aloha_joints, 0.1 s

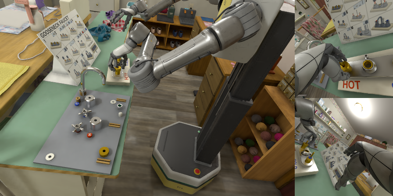R joints 58 66 -86 87 20 31 52, 698 -210 1031, 27 55 -79, 35 70 62, 104, tips 9 -10 133, 25 112 135, 6 113 135, -11 113 131. L joints 47 30 -68 113 23 -115 119, 580 110 922, 0 -1 -100, -73 -68 1, 40, tips 14 -22 134, 26 -79 136, 7 -79 135, -11 -43 71. Torso joints 813. Base. Camera 266 935 1479, 11 -75 -66, -96 -25 12
[0.819, 0.531, -1.189, 1.964, 0.394, -2.004, 2.072, 0.39, 0.014, -0.022, 0.134, 0.026, -0.079, 0.136, 0.007, -0.079, 0.135, -0.011, -0.043, 0.071, 1.021, 1.149, -1.509, 1.519, 0.355, 0.542, 0.915, 1.00, 0.009, -0.010, 0.133, 0.025, 0.112, 0.135, 0.006, 0.113, 0.135, -0.011, 0.113, 0.131, 0.813, 0.000, 0.000, 0.000]

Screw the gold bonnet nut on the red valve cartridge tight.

[0.985, 0.558, -1.335, 1.942, 0.649, -2.028, 2.416, 0.39, 0.014, -0.022, 0.134, 0.026, -0.079, 0.136, 0.007, -0.078, 0.135, -0.011, -0.043, 0.071, 1.022, 1.151, -1.509, 1.520, 0.355, 0.542, 0.917, 1.00, 0.009, -0.010, 0.133, 0.025, 0.112, 0.135, 0.007, 0.113, 0.135, -0.011, 0.113, 0.131, 0.812, 0.000, 0.000, 0.000]
